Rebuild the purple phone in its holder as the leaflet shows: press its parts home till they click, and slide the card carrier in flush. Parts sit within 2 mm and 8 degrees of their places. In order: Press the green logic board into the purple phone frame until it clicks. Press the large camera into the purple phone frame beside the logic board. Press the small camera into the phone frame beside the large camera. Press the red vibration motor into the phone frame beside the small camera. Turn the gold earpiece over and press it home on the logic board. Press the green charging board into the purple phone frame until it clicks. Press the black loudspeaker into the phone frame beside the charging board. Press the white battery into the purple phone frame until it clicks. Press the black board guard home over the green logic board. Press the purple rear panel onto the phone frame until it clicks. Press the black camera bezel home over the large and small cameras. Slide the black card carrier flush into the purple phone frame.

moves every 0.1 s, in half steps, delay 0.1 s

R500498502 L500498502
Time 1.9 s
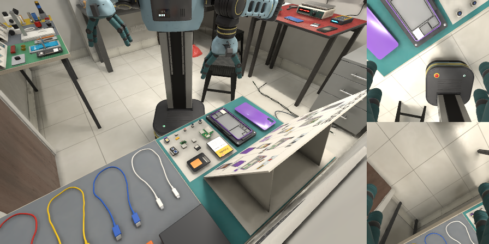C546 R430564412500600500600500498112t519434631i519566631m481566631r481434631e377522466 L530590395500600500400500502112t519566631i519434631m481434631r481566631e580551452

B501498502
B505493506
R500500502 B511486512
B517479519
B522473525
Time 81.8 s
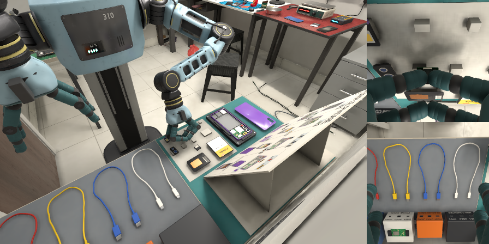C546 R434564307500600500583500556112t519434631i519566631m481566631r481434631e359522321 L498628347525588459585501553000t519507609i519492609m481494608r481506608e532570431

L577484572522498514500
L588490580524498516500
L593494585526498516500
L595498585526498516500
L593502585526496515500
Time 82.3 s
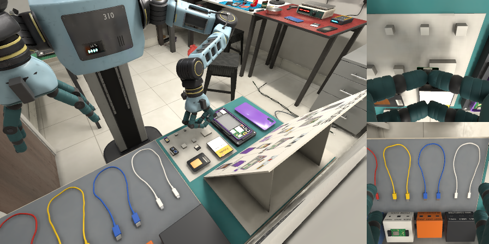C546 R434564307500600500583500556112t519434631i519566631m481566631r481434631e359522321 L515625363516595474584501554000t519507609i519492609m481494608r481506608e536563449

L588508580524496514500e502472559
L575512570522498514500e501476545
L561514557520498514500
L540518539517498509500
L523520522511498506500
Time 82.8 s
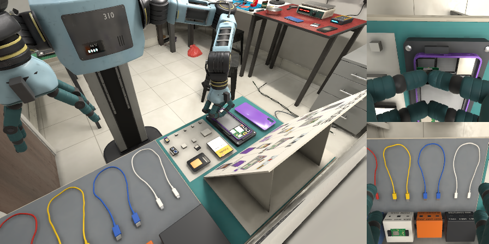C546 R434564307500600500583500556112t519434631i519566631m481566631r481434631e359522321 L531628378506599490583501556000t519507609i519492609m481494608r481506608e536559459

L509516510
L501508504504500501500
hold
hold
hold
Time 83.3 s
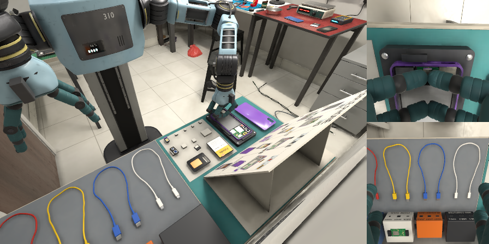C546 R434564307500600500583500556112t519434631i519566631m481566631r481434631e359522321 L533630380504600495583500556000t519507609i519492609m481494608r481506608e536559458

hold
hold
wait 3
L500500500500498500500
L500504500500496500500
L500506500
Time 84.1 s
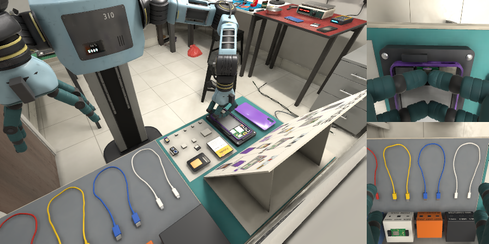C546 R434564307500600500583500556112t519434631i519566631m481566631r481434631e359522321 L533630380504600495582500557000t519507609i519492609m481494608r481506608e536560458

L498508500
L498512500
L498516500
L500520502
L500526502
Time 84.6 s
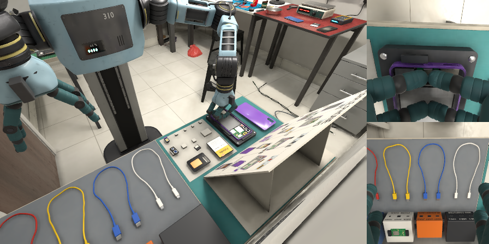C546 R434564307500600500583500556112t519434631i519566631m481566631r481434631e360522321 L533632380504600495582500558000t519508608i519492608m481494608r481506608e536560457

hold
hold
L500512500
L500502500
L500498502
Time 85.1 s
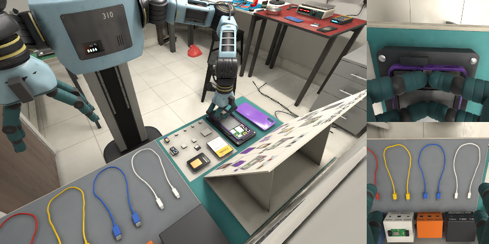C546 R433564307500600500583500556112t519434631i519566631m481566631r481434631e360522321 L533633380503600496582500558000t519508607i519492607m481494608r481506608e536560457

L500494502t500496499i500506498m500504497r500496497
Lt500499499i500502499m500501499r500499499
Lt500501499i500499499m500499500r500501500
Lt500502499m500499500r500501500
hold
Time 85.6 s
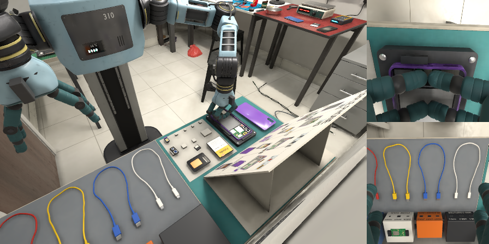C546 R434564307500600500583500556112t519434631i519566631m481566631r481434631e359522321 L533632380504600495582500558001t519509607i519491607m481493608r481507608e536560458

Lm500498500r500503500
Lt500501501i500499501m500497500
L498496500m500497501r500503501
L498492500i500499502
L498488500t500501501
L498486502
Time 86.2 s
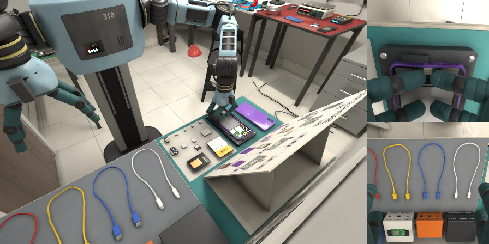C546 R434564307500600500583500556112t519434631i519566631m481566631r481434631e359522321 L533631380504600495582500558004t519510608i519490609m481490609r481510609e536560458

L500488502
hold
hold
hold
L494492497498498500500
L490484488496498497500
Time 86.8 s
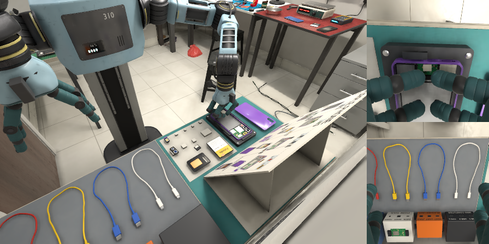C546 R434564307500600500583500556112t519434631i519566631m481566631r481434631e359522321 L533629380504600495581500558005t519511609i519490609m481490609r481510609e536559458

L481480470495498495500
L470480452493496495500t500506500i500494500m500494500r500506500
L455484430491496494500t500507500i500493500m500493500r500507500
L446486412489494492500
L438492398489494492500t500502500m500497500
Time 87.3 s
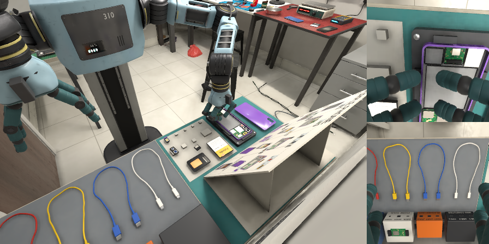C546 R434564307500600500583500556112t519434631i519566631m481566631r481434631e360522321 L527626369508599490580500560017t519517609i519484609m481484609r481516609e537561449

L433496391487494492500e485518394
L433500391487494492500e478516393
L436504396488494490500e471516396
L444512411489494490500e467520409
L453516427489494492500e468518426
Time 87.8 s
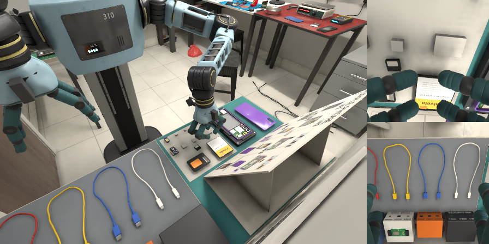C546 R434564307500600500583500556112t519434631i519566631m481566631r481434631e359522321 L514626346515597483577499564018t519517609i519483609m481483609r481517609e532565427

L468520452491496494500
L482522473492498497500
L493516491
hold
L500502502
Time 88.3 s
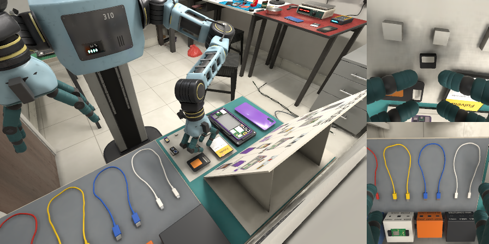C546 R434564307500600500583500556112t519434631i519566631m481566631r481434631e359522321 L510630339518596480576500565018t519517609i519483609m481483609r481517609e529568421

hold
hold
L500508502
L500516502
L500522500
L500520500
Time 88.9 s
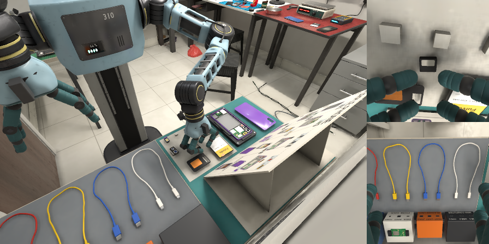C546 R434564307500600500583500556112t519434631i519566631m481566631r481434631e359522321 L510632339518596480576500565018t519517609i519483609m481483609r481517609e529569421

L500516500
L500512502
hold
hold
hold
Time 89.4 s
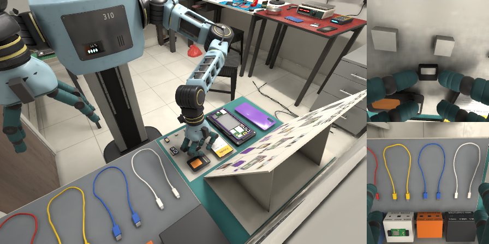C546 R434564307500600500583500556112t519434631i519566631m481566631r481434631e359522321 L510635339518596479576500565018t519517609i519483609m481483609r481517609e528570421

Lt500495500i500505500m500505500r500495500
hold
Lt500495500i500505500m500505500r500495500
Lt500501500i500500499m500505500r500495500
Lt500501500i500500499m500505500r500495500
Lm500505500r500495500
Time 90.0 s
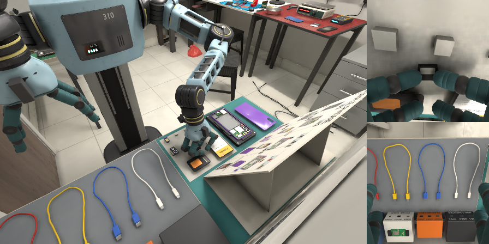C546 R434564307500600500583500556112t519434631i519566631m481566631r481434631e359522321 L510635339518596479576500565011t519513609i519486609m481489609r481511609e528570421

Lm500505500r500495500
Lm500503500r500497500
Lt500498499i500503499m500501498r500499498
Lt500497498i500504498m500502497r500498497
Lt500498499i500503499
Li500503499m500502499
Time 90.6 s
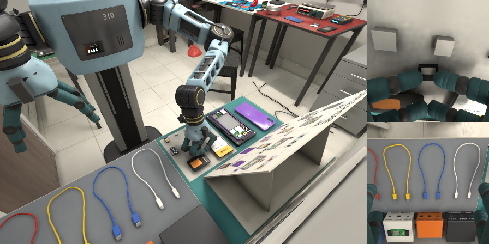C546 R434564307500600500583500556112t519434631i519566631m481566631r481434631e359522321 L510635339518596479576500565009t519513608i519488608m481494608r481507608e528570421

Lt500498499r500498499
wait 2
L500494502
L500486502
L500480502
L499476504
L504472513500502500500
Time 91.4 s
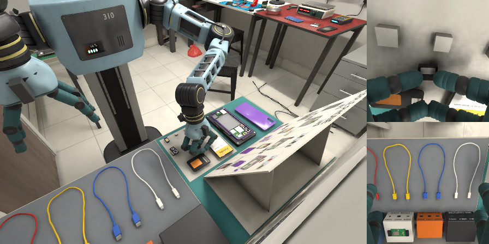C546 R434564307500600500583500556112t519434631i519566631m481566631r481434631e359522321 L510632339518596479576500565009t519512608i519487609m481493608r481507608e529569421

L512466524500504500500
L528466549500506500500
L540470574500508500500i500504498
L551480596500508500500i500504497m500503498r500497498
L557488609500510500500t500497499i500505497m500504498r500496498
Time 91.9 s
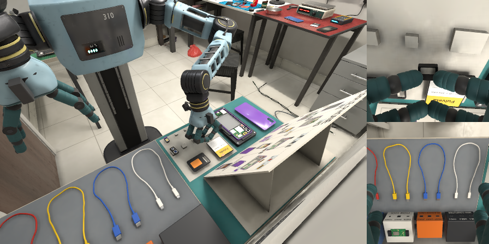C546 R434564307500600500583500556112t519434631i519566631m481566631r481434631e359522321 L516626350517596478579500562009t519512608i519487609m481494608r481507608e534565433

L558496611502510500500i500506496m500504497r500496497
L557502607502508500500t500496498m500505497r500495497e513468614
L549508595502508500500i500507495m500505496r500495496
L540510578502506500500
L525516555502506500500i500506496m500504497r500495497
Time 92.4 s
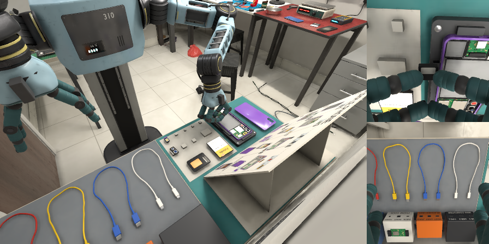C546 R434564307500600500583500556112t519434631i519566631m481566631r481434631e359522321 L527627371516596477582500557009t519512609i519488609m481494608r481506608e537560457

L515518533t500497499i500504498m500502499r500498499
L506514515t500498499i500503498
hold
L500502502m500502499
hold
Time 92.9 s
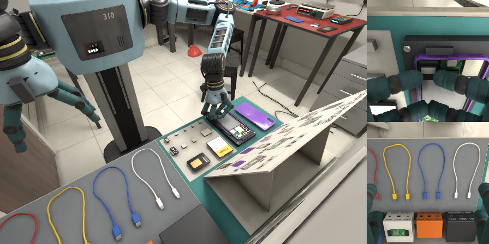C546 R434564307500600500583500556112t519434631i519566631m481566631r481434631e360522321 L529629375515596477583500556009t519512609i519488609m481494608r481506608e536559461

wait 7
L498500500500502500500
L498504500
hold
Li500503498r500498499
L500500502t500499500i500501500m500501500r500499500
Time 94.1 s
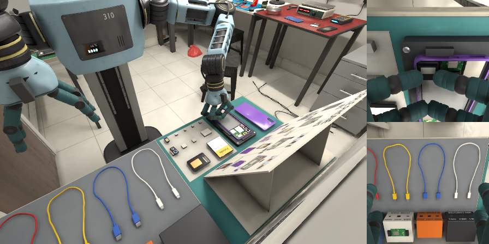C546 R434564307500600500583500556112t519434631i519566631m481566631r481434631e360522321 L529630375515596477584500555009t519512609i519488609m481494608r481506608e536559460

Lt500501500i500499500m500499500r500501500
Lt500503500i500497500m500497500r500503500
hold
Lt500501500i500499500m500494500r500506500
hold
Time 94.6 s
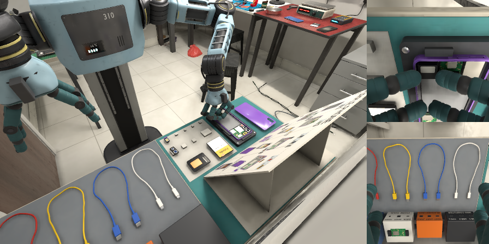C546 R434564307500600500583500556112t519434631i519566631m481566631r481434631e360522321 L529630375515596477584500555013t519515609i519486609m481490609r481510609e536559460

hold
hold
L495496507506500503500
L489492514513500508500
L481492529524500516500
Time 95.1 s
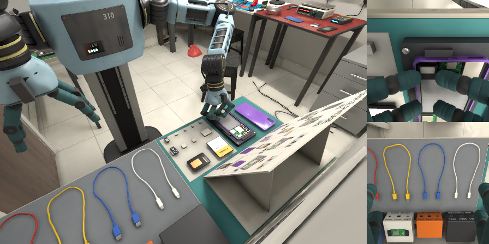C546 R434564307500600500583500556112t519434631i519566631m481566631r481434631e360522321 L529630376513597480584500555012t519514609i519486609m481487609r481513609e536559460

L473494540531500519500
L473500538531500519500
L479504531526500516500
L487506518516500511500
hold
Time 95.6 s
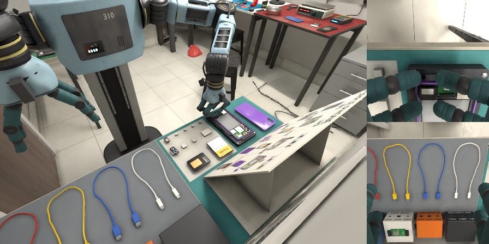C546 R434564307500600500583500556112t519434631i519566631m481566631r481434631e360522321 L524630383501600499584500555012t519514609i519486609m481487609r481514609e537559458

hold
Lt500495500i500505500m500505500r500495500
hold
Lt500495500i500505500m500505500r500495500
Lt500495500i500505500m500505500r500495500
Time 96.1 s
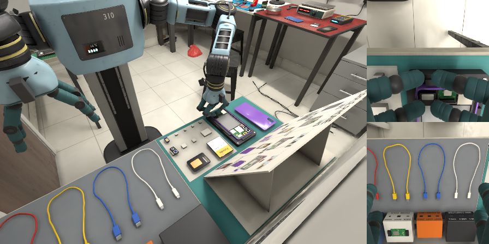C546 R434564307500600500583500556112t519434631i519566631m481566631r481434631e359522321 L524630383500600500584500555003t519510609i519490609m481491609r481509609e537560457

Lt500495500i500505500m500505500r500495500
L500504502t500496500i500505500
L500510502t500498498i500502498m500503498r500497498
L500516502t500498498i500503498m500504498r500497498
L498518500
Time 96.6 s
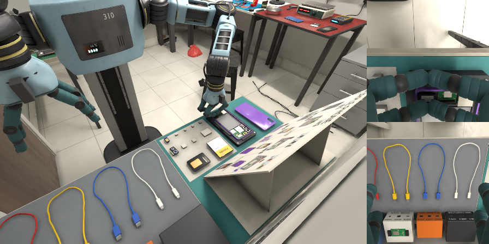C546 R434564307500600500583500556112t519434631i519566631m481566631r481434631e360522321 L524631383500600500584500555000t519506609i519493609m481494609r481506609e537560457

L498522502t500498499r500497498
L500526502m500502499
L500526502
L502520502r500498501
L502510502m500501502
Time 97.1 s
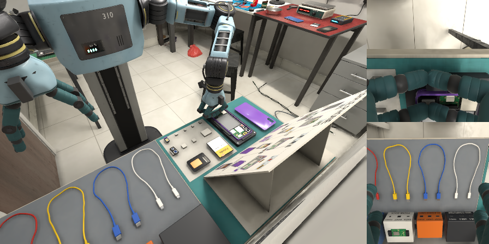C546 R433564307500600500583500556112t519434631i519566631m481566631r481434631e360522321 L524633383501600499584500555000t519506609i519493609m481495605r481506605e536561457

L502500502r500499502
L500490502i500502498m500500502
L500480502t500499499r500500502
hold
L497486504
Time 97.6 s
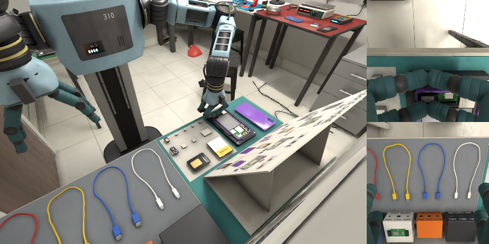C546 R434564307500600500583500556112t519434631i519566631m481566631r481434631e360522321 L524631383500600500584500555000t519506609i519493609m481493608r481507608e537560457

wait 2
Lt500499499r500498499
Lm500502499
L500496500i500501499
L500490498
L499486494
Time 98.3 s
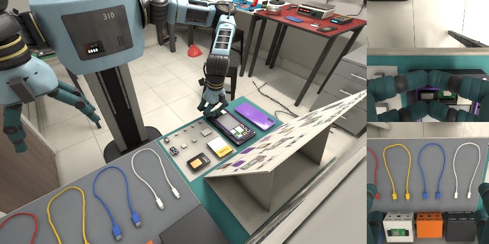C546 R434564307500600500583500556112t519434631i519566631m481566631r481434631e360522321 L524630383500600500584500555000t519506609i519493609m481493608r481507608e537560457

L498484486
L500486478t500502500i500499500m500499501r500501501
L501488470t500512505i500489505m500488506r500512506
L501488460t500524508i500476508m500475508r500525508
L500490453t500526507i500474507m500473507r500527507
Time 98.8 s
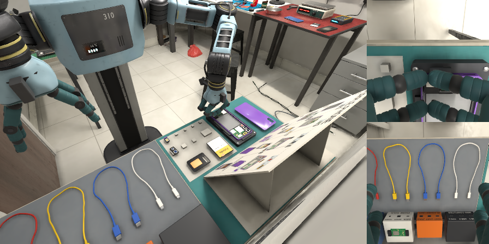C546 R434564307500600500583500556112t519434631i519566631m481566631r481434631e360522321 L524627379500600500584500555009t519513612i519488611m481488611r481512611e537560453

L501490445
L502492440500502500500i500490502
L503494436i500496501m500496501r500504501e495502434
L503496432t500501500
L504496430m500499500r500501500
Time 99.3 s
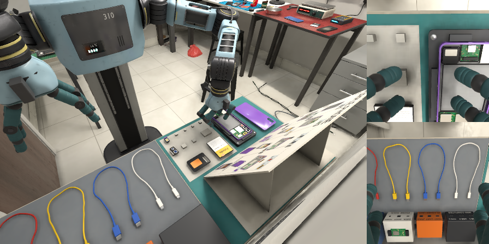C546 R434564307500600500583500556112t519434631i519566631m481566631r481434631e360522321 L525626366499600501584500554053t519534617i519466617m481466617r481534617e536561440

L502496429t500500501
L501498433t500500501
L502500438498502498500t500499500
L501500443t500500499
L502500450
